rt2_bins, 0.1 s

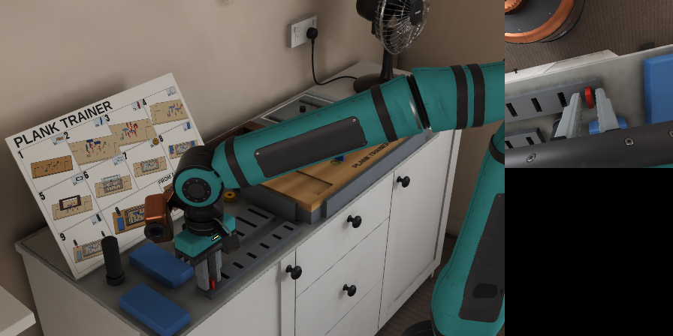R 279 382 41, 0 0 -100, -41 91 0, 20. Camera -563 661 792, 79 -35 -50, -42 -91 -3

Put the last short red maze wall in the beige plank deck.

0 128 128 128 128 128 128 255
